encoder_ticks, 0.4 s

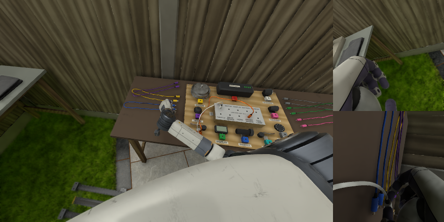R joints 6 16 -31 102 -35 -69 3, 535 -235 836, 24 -72 -65, 95 32 0, 1, tips 17 35 106, 20 58 109, 7 45 62, -10 42 56, -22 41 51. L joints -19 63 51 125 73 -92 12, 390 469 1137, 0 0 -100, -100 1 0, 10, tips 17 -29 107, 18 -65 108, 6 -43 74, -10 -40 66, -21 -40 59. Torso joints 773. Base. Head -22 55. Camera 117 -27 1474, 53 -22 -82, -38 -93 0
2115,2229,1693,3206,1646,1258,2085,1,17,35,106,20,58,109,7,45,62,-10,42,56,-22,41,51,1836,2762,2628,3467,2883,1000,2185,10,17,-29,107,18,-65,108,6,-43,74,-10,-40,66,-21,-40,59,773,0,0,2048,1796,2673

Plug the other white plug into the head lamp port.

2103,2221,1736,3277,1645,1224,2115,0,19,50,98,21,43,99,7,45,62,-11,43,56,-21,41,50,1836,2761,2628,3468,2883,1000,2185,10,17,-29,107,17,-64,108,6,-43,74,-10,-40,66,-21,-40,59,773,0,0,2048,1796,2673
